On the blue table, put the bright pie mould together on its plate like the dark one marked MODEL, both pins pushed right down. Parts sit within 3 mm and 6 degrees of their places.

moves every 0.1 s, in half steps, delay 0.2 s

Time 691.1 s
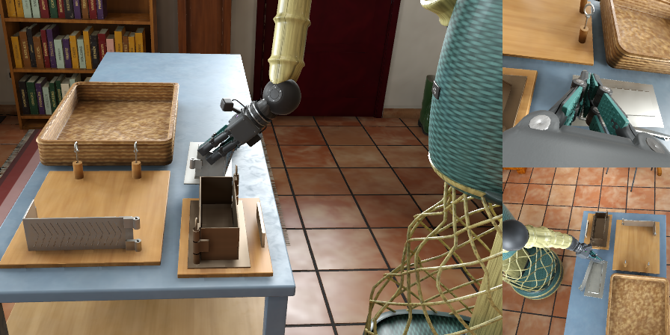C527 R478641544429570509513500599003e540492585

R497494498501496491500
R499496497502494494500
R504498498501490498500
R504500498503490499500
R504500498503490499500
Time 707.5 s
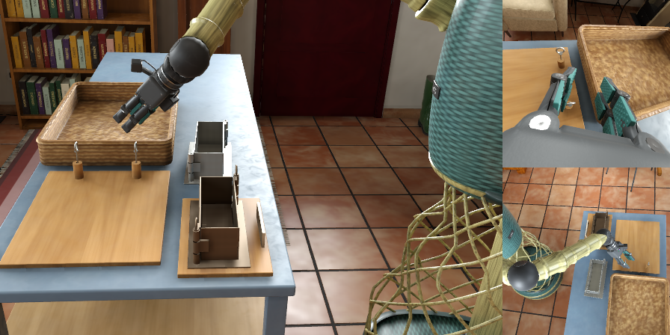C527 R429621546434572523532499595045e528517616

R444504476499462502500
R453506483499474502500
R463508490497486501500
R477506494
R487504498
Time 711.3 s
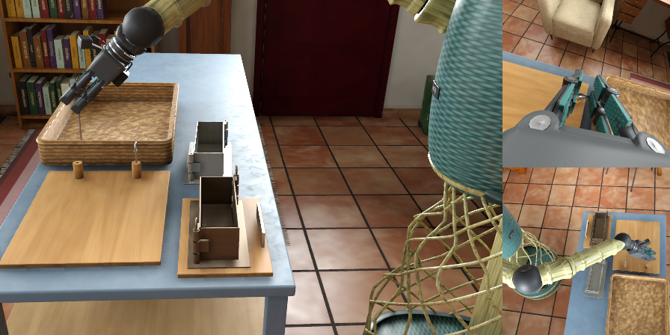C527 R404605538430571495492500600021e526523616

R618482497501502498500
R619496498502504497500
R620504497
R619512495
R612520498501504498500
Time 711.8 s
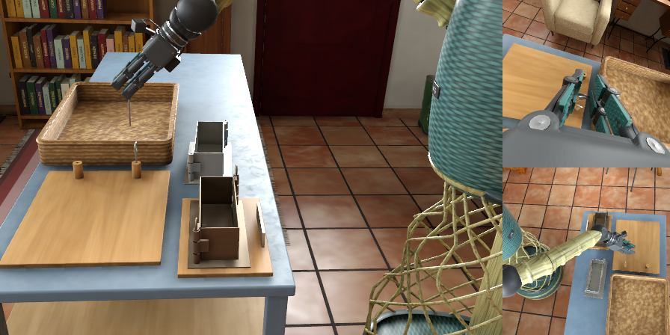C527 R434598537430572497494499600021e537503625

R592532499
R569540498502502497500
R540540498
R517534500
R506524499
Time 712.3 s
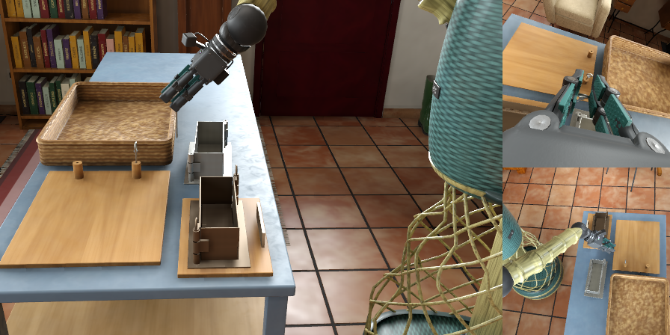C527 R459605536431572499496498600021e541497629

R501514498
hold
hold
R500500500
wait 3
R513508513499498502500
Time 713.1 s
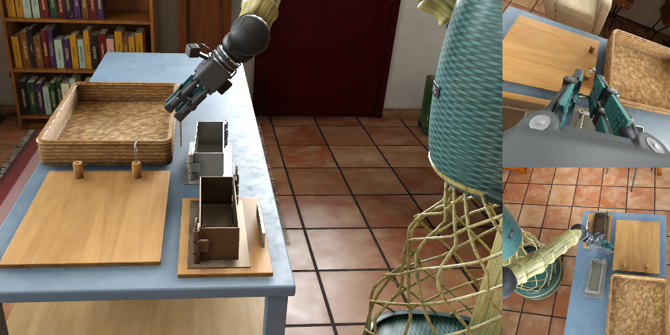C527 R460609536431573499497498600021e540500628

R524518526
R524524528497498501500
R519524522
R511524512500498500500
R505524503
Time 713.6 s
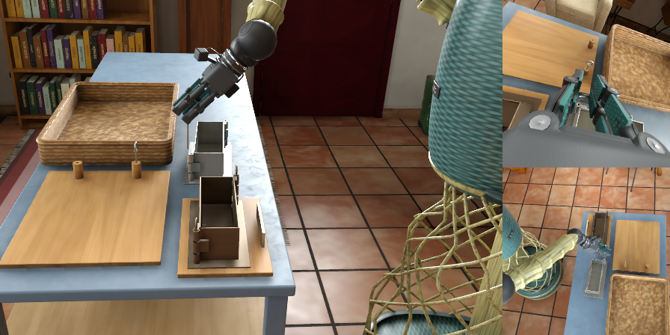C527 R465613541431572497495499600021e540501633

R500526500
R498530499
R499534497
R501538498
R500542500
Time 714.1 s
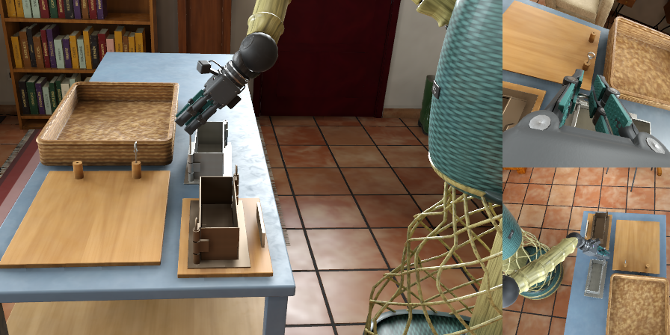C527 R465621542431572497494499600021e538506634

R500540500
R500538500
R500532500
R500522500
R498512499
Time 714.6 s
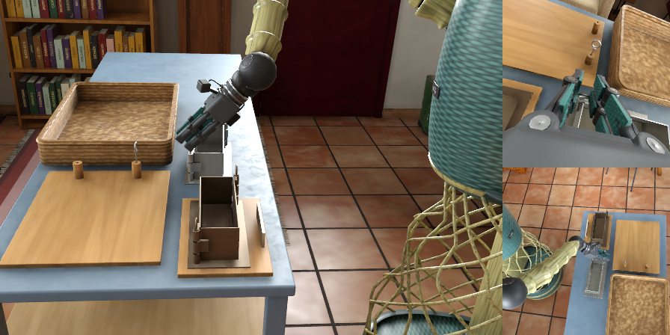C527 R465631542431572497494499600021e534514633

hold
hold
R498504499500500500521
R500502500
hold
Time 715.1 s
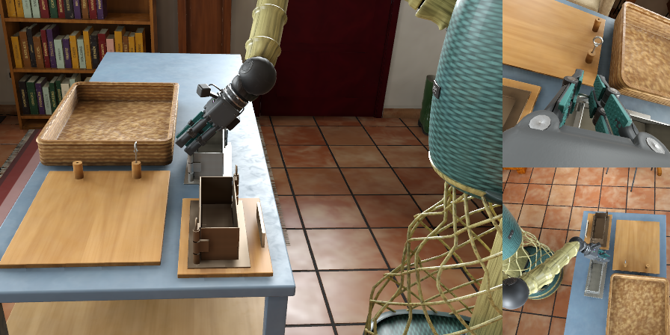C527 R465634542431572497494499600021e533516633

hold
hold
hold
hold
R500476500
R496454499500500500503
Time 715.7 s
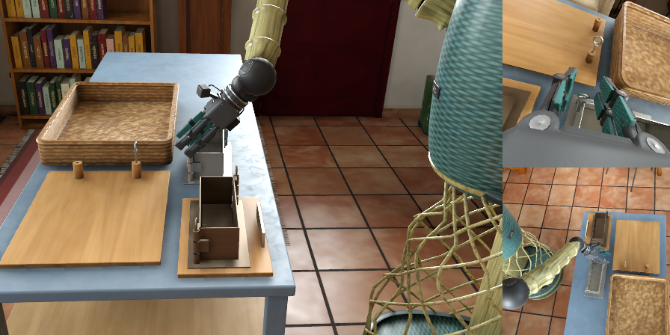C527 R465634542431572497494499600042e532516633

R475444498498498499500e520460499
R452452496498498499507
R430470496498498499500
R423492496499498497500
R437500496498498499500
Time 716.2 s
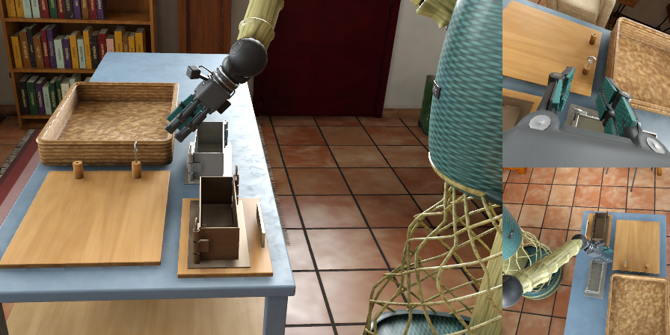C527 R458623542431572495493500600050e536509633

R457500495
R476498496
R487498498
hold
hold
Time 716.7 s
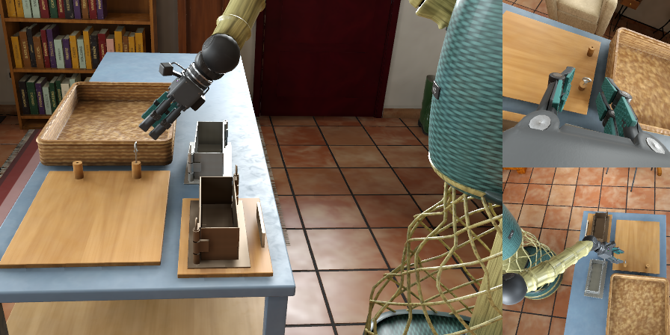C527 R445622541432573494492501600050e534511630

R500500500
hold
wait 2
R487510501500500500497
R474522502503500499495
R467530502
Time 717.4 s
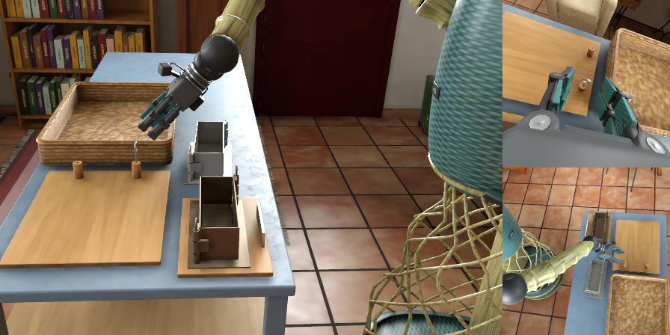C527 R444622541432573494492501600050e534512630

R467532499500500500497
R469528499
R474524499
R482520498
R487512498500500500491
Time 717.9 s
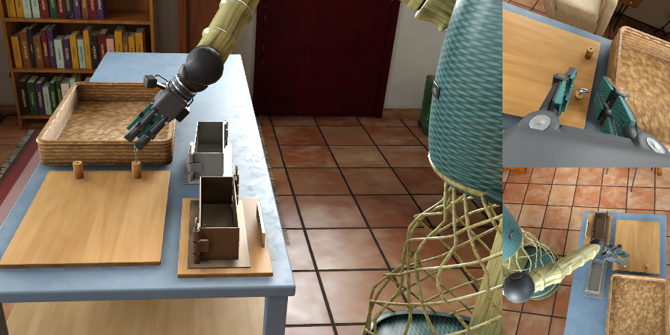C527 R435630542432573495492500600042e530518626

R494506498
R498502499
hold
R500500500500500500467
hold
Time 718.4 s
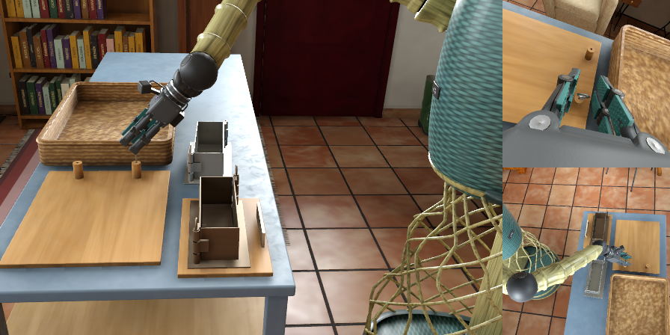C527 R433633541432573495492500600033e528521625

R500500500
hold
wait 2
R500478500
R500454500
R503428499
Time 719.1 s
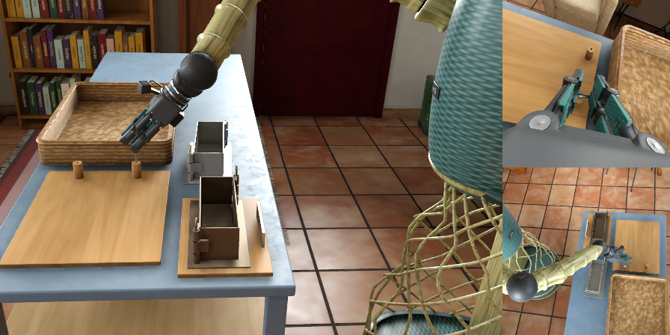C527 R433633541432573495492500600021e528521625

R508410503
R526404522e543428529
R546410546e554426548
R565430565502500501500
R577454579
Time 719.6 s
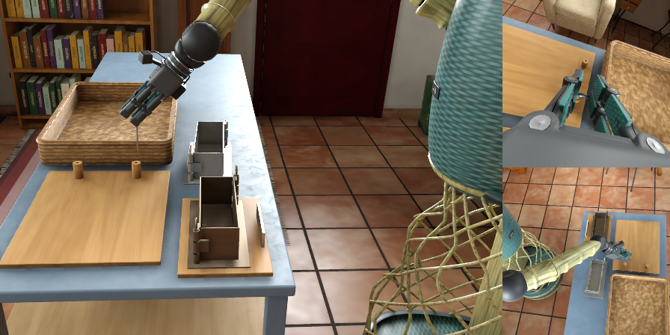C527 R435614543432573495492500600021e535508629

R583476585501502498500
R586488587
R591498587501502498500
R591504587
R586510587503502499500
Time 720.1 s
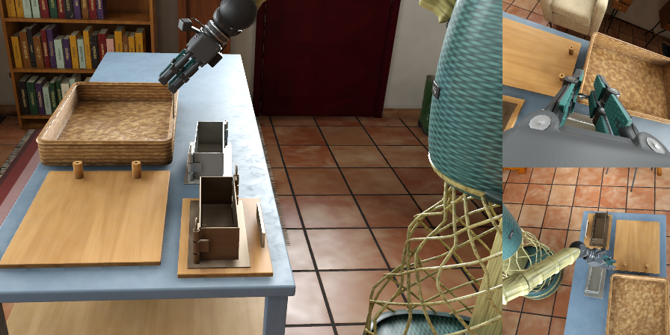C527 R456602564431573495493499600021e553496651

R581512584
R570518571
R559522556501502498500
R538528537
R519528518
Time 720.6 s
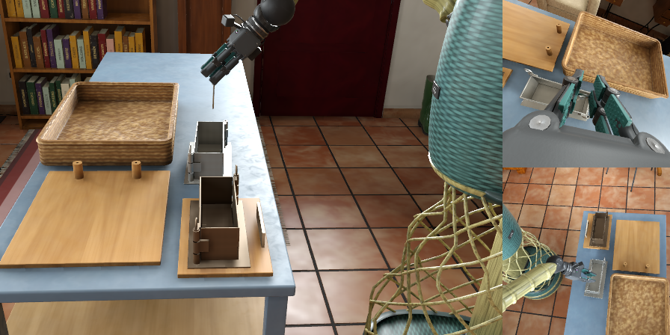C527 R479603586431572496493499600021e571497674

R507522507
R503514502
hold
R501502498
hold
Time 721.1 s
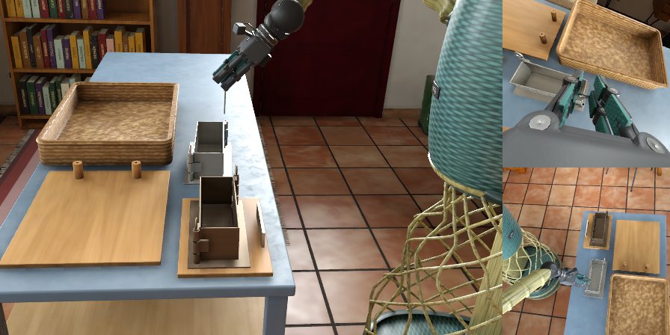C527 R484610592432573497494498600021e573501680

hold
hold
R500510514501502498500
R501520527
R500524524499502497500
